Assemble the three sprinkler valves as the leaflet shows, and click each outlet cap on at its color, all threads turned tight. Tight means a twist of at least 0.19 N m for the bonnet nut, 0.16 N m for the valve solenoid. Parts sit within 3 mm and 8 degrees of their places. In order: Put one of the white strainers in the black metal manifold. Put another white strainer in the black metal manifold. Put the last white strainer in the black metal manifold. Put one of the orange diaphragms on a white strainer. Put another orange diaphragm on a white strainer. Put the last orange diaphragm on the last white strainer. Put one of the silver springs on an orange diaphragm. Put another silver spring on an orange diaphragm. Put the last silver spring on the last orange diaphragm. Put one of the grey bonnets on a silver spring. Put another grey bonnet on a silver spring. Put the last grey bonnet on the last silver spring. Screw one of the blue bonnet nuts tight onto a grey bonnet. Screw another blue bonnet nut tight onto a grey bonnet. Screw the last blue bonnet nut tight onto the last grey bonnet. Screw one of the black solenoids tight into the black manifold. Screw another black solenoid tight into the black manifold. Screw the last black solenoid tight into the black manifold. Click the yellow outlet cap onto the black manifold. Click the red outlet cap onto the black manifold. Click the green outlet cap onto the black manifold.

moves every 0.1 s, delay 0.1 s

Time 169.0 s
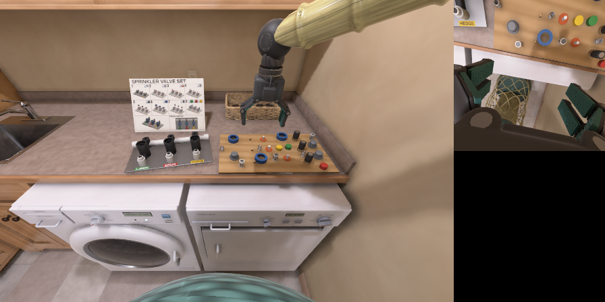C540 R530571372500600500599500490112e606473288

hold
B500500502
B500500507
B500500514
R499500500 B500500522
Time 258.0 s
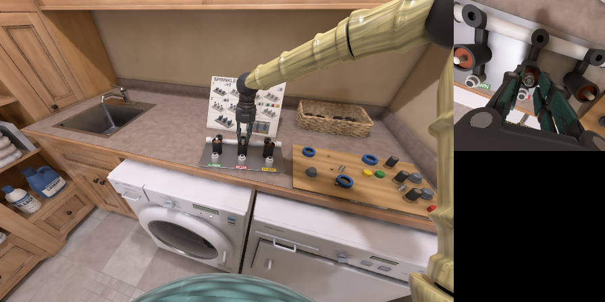C540 R520608407500600500599500487026e589495324

R536487490500515499500e521487479
R545493488500519500500e524487476
R550498486500521500500e525488476
R551500486500522499500e524489476
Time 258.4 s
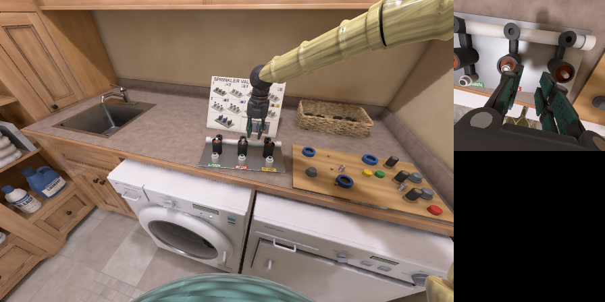C540 R534602403500600500595500468031e597490316

R551502486500522499500
R551503486499522500500
R550503487499521500500e520493478
R551504487500521499500e520494479
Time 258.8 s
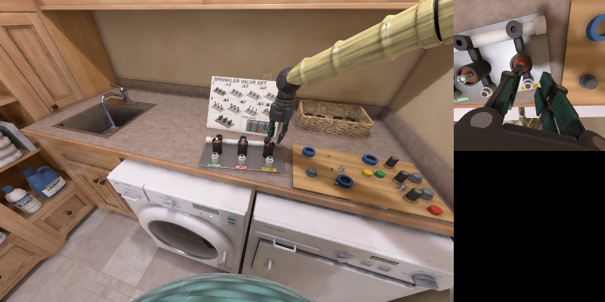C540 R556603397499600500579501439031e607486305

R551506486500522499500e519494479
R551506486500522499500e516495480
R550506486499521499500e514496481
R549507487499521500500e514497482
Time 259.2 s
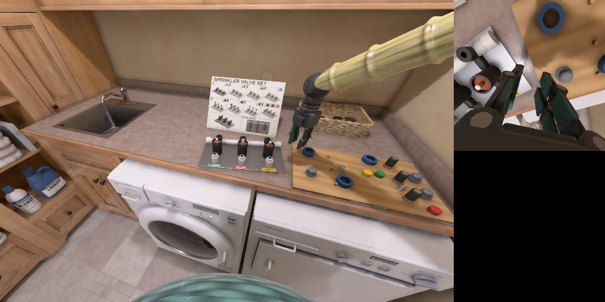C540 R579605391500600500555501416031e616484296

R550508487500522500500e513498483
R550509487500522499500e512498484
R549509487500521499500e512499486
R547510487500520499500e511500488
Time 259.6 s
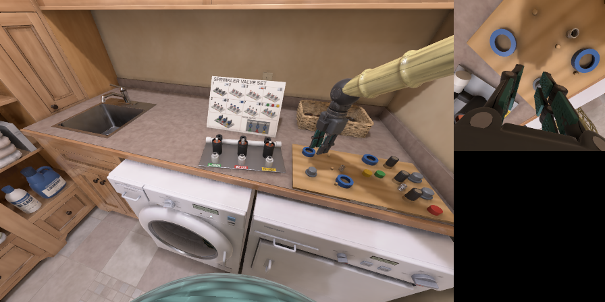C540 R603609384499600500521501402031e624483286

R545511488499519499500e510502491
R539512490499516499500e508503494
R531513492500513499500e506503497
R522514494500510499500
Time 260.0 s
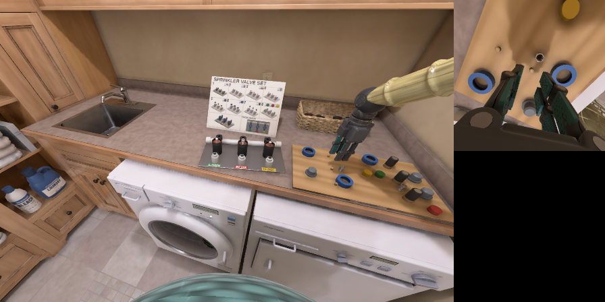C540 R620614379499600500497500400031e628484284

R515514495500507499500
R508512498500504499500
R503508499
R500504500
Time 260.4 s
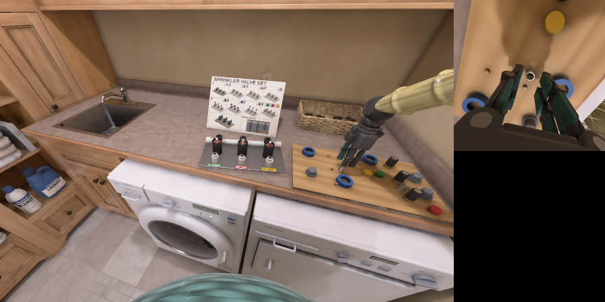C540 R628620377500600500486500401031e629486284

R499501499500500500500
hold
hold
hold
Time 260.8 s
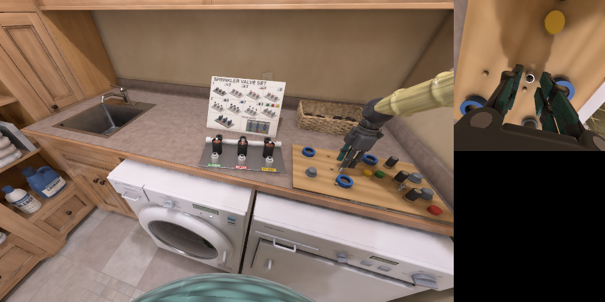C540 R628621377500600500486500401031e629486285

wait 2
R498499500
hold
R499500500
R500500500
hold
R500502500
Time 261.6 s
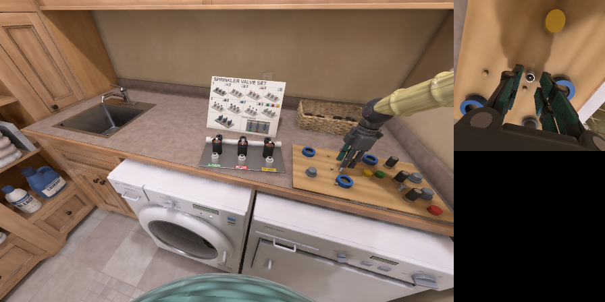C540 R627621377500600500486500401031e629486285

R500508500
R500513499
R500515499e504507506
R500513500
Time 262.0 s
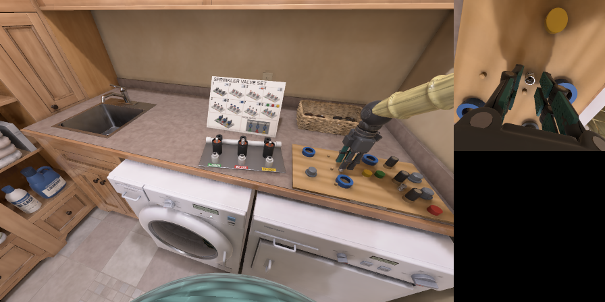C540 R628624377500600500486500401031e629487287

R500509500
R499505500
hold
hold
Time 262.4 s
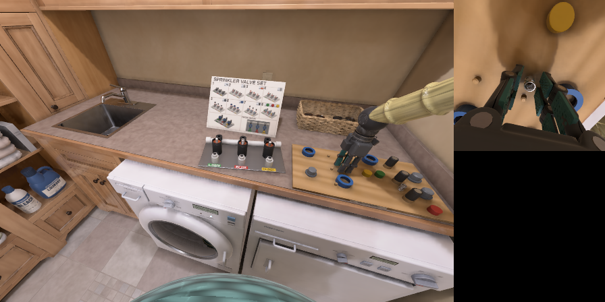C540 R628629377500600500486500401031e630489289

R500499500500500500469
hold
hold
hold
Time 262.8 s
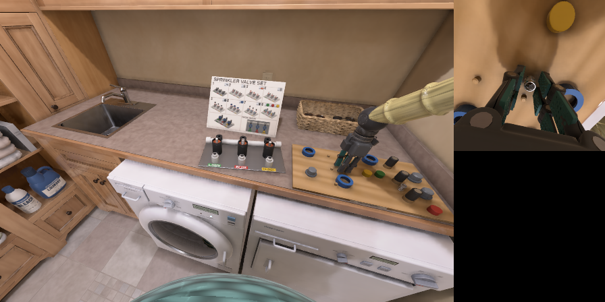C540 R628629377500600500486500401017e630489289

hold
hold
R499492500
R499483500
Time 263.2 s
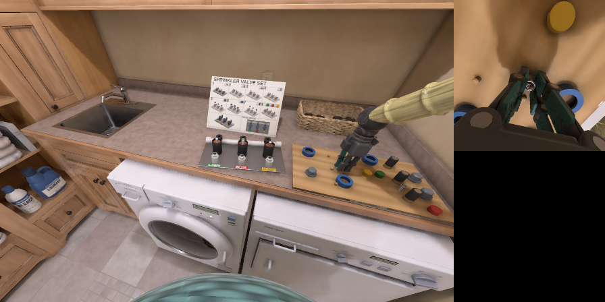C540 R628628377500600500486500401014e629489288

R497474500500499500500
R492469501500496500500e499490485
R479469506500488500500e498492489
R466473511500480500500e495495497
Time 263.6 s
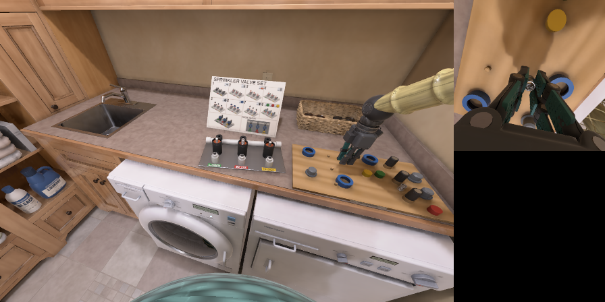C540 R625617378500600500490500400014e629485284

R455478516500474500500e493498505
R451482517500471500500e494501510
R450485516500470500500e494503513
R449486517500470501500e493504515
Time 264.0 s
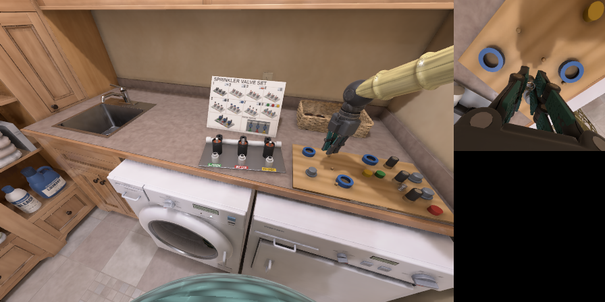C540 R604607385501600500535500406014e625484287

R448488517500469501500e492506518
R446488518500469501500e490506520
R446489517500469501500e489507522
R448490517500469501500e488508523
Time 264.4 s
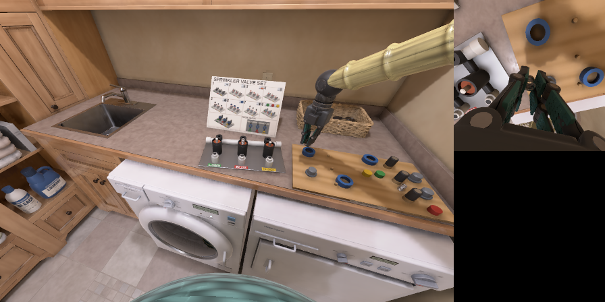C540 R581602393501600500574499432014e620486296

R449492517500470501500e487509523
R451494516500472501500e485510523
R456497514501474500500e486510522
R462500513501478500500
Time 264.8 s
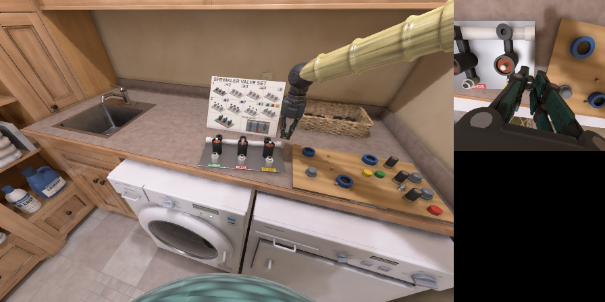C540 R560599400501600500595499469014e613490306

R472506509500483501500
R480511506500488501500
R489511503501494501500
R496509501500498500500
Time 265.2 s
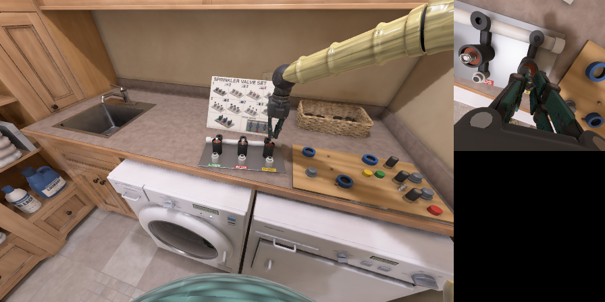C540 R551603403500600500599500488014e609493312

hold
R500501500
hold
hold
hold
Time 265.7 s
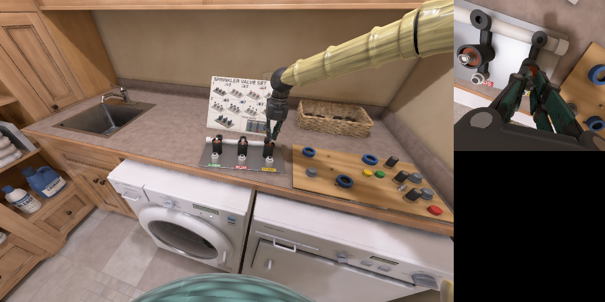C540 R551604403500600500599500488014e609494313

hold
R500505500
R501509499
R501512499
R500512500e503506504
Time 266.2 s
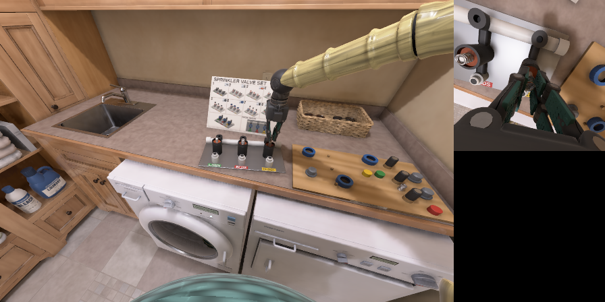C540 R551607403500600500599500488014e609495314

R499513500
R499512500
R499510500
R500506500501500500500
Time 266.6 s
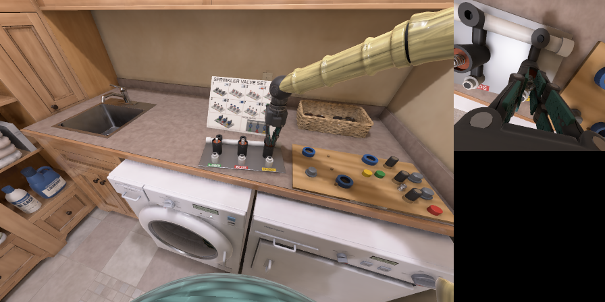C540 R551612403500600499599500488014e609497316

hold
R500500499
hold
R499500500
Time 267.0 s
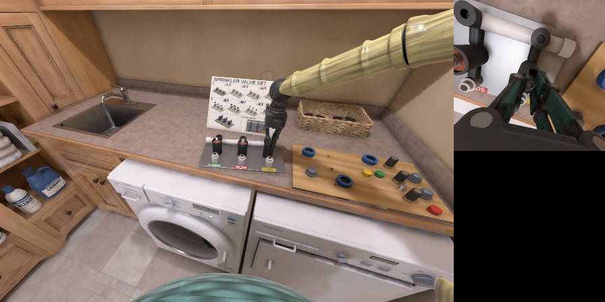C540 R551613403500600500599500488014e609497316

R499500500500500500512
hold
hold
hold
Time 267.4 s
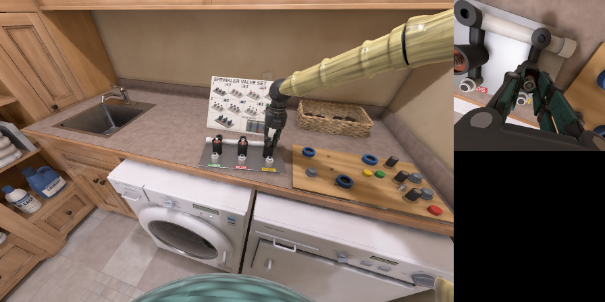C540 R551613403500600500599500488026e609497316

R500498500
R500492500
R500485500
R504479498500502500500
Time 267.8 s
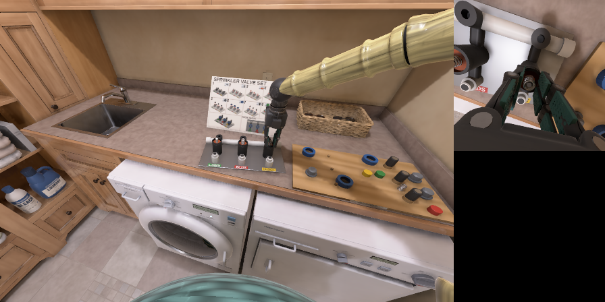C540 R551612403500600500599500488026e609496315

R511477494499505500500e509492486
R525480489500512500500e517490479
R539485484500518500500e521488472
R548491480500522500500e522488469
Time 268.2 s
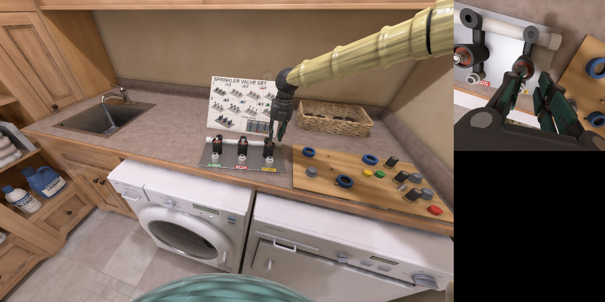C540 R557603401500600500598500479026e613492309

R550495478499523500500e522490468
R551497479499524500500e521491469
R552499479499524499500e520492469
R552500478500524499500e518493469
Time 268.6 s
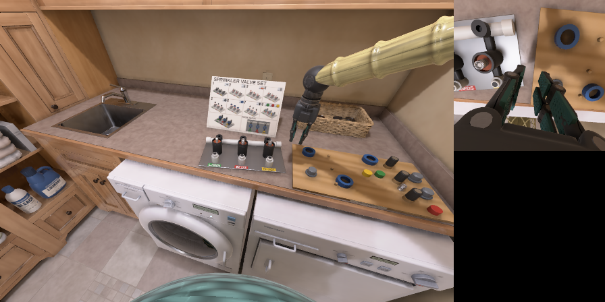C540 R578600392499600500585501448026e623488295

R552500477500524499500e517493469
R552500478499525499500e516494471
R551501479499524500500e514495473
R551503479499524500500e512496473
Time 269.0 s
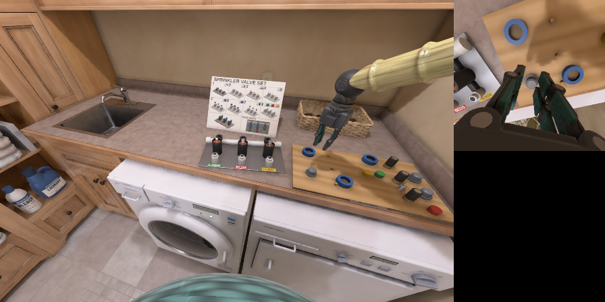C540 R600601382500600500561501420026e631486281

R552503478500524499500e511497474
R551503479500524499500e509497476
R551504479499524499500e508497479
R551505479499524499500e507499481
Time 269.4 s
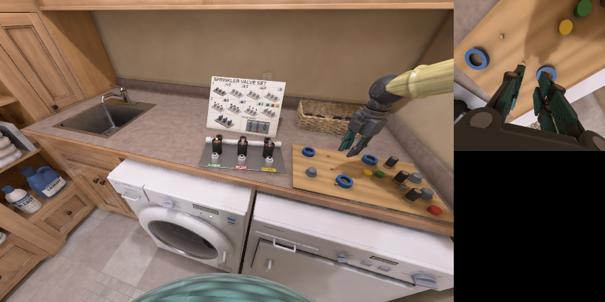C540 R623602373499600501529501404026e637484269

R552505479499524499500e506499482
R552506479500524499500e506499484
R551507479500524499500e506500486
R549508479499523499500e505501489
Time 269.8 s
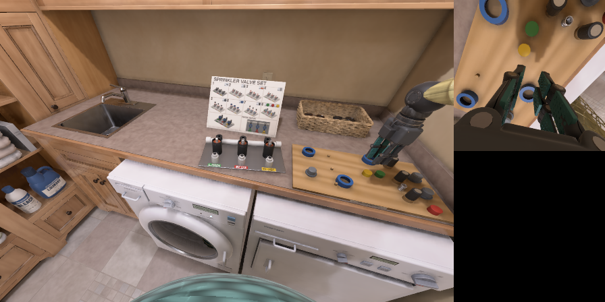C540 R645605363499600500493500400026e641484260

R547509480499522499500e505502492
R542510483500520499500e504503495
R536512486500517499500e504504498
R526514489499512499500e504505502
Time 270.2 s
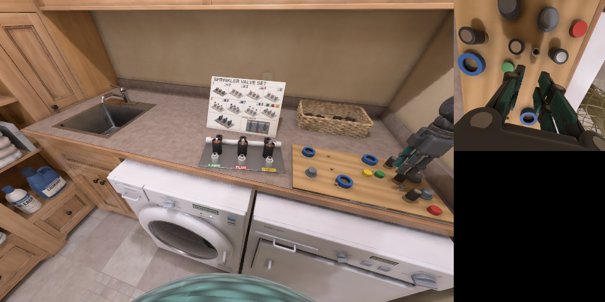C540 R665609355499600500461500408026e644486256

R517514493499508499500e504505504
R509512497500504499500
R503509499
R499504499
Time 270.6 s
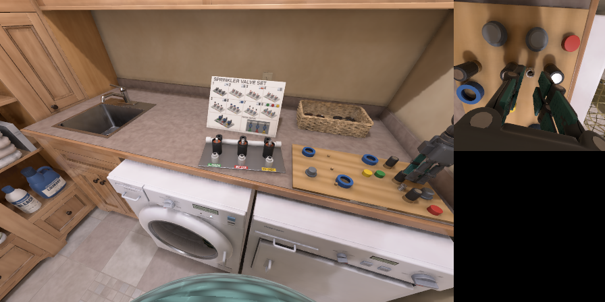C540 R674615351499600500448500414026e646488256

hold
R499499500
hold
R499499500500501500505
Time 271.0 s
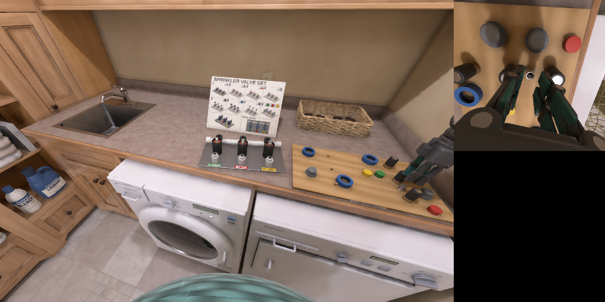C540 R674616351500600500449500414026e646489257

R499495500500504500500
R499490500500509500500
R499488500500517500500
R499490500500524500500e484487508
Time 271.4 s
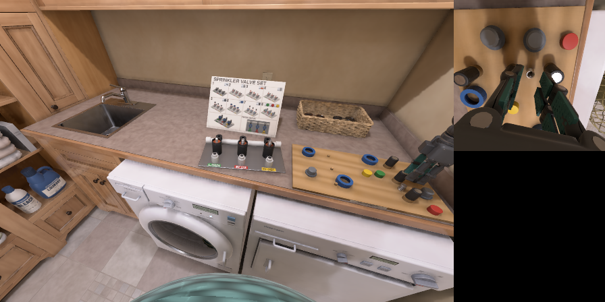C540 R674613351500600500437500423031e642485258

R499492500500528500500e483487510
R499495499500528500500e482488512
R497497499500526500500e482489513
R495499499499525500500e483491513
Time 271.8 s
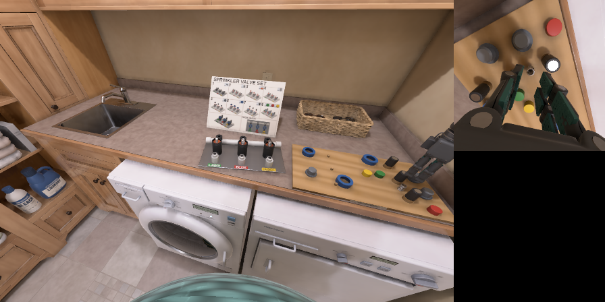C540 R674611351500600500413500450031e637481262

R496502500499528500500e480491518
R498505500500531500500e468489531
R500505500500530500500e460489539
R500504501500527499500e461493540
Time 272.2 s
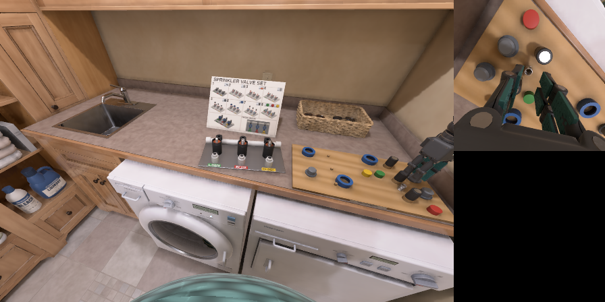C540 R673612351499600500400499491031e627477271

R500505501500523499500e468497534
R500506499500518500500e475501528
R501507499500511500500e484503521
R500506500500505500500e491503514
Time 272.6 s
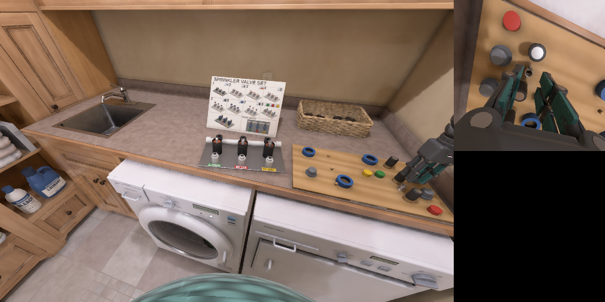C540 R673615351500600500403500523031e613475286

R500504500
hold
hold
R499501500500502500500e495500505
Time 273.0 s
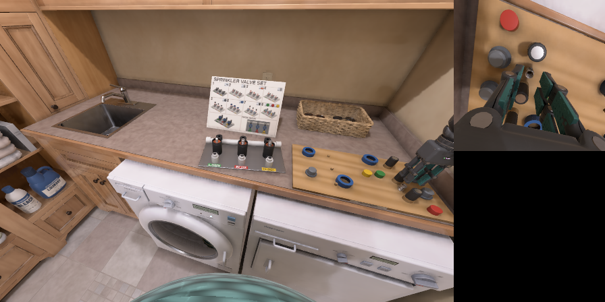C540 R674616351500600500403500525031e611476290

R499503500500505500500e491502511
R499506500500508500500e488504516
R500508498500509500500
R500510498500508500500
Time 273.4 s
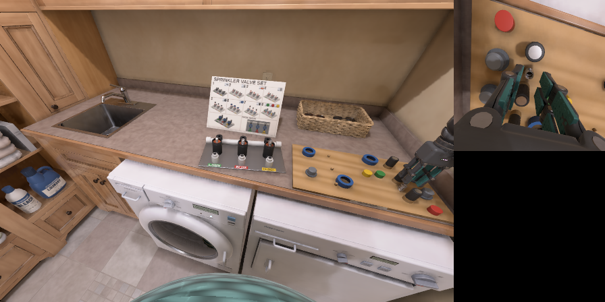C540 R674618351500600500406500534031e608477294

R500513499500506500500
R499517500
R498519501
R499515500
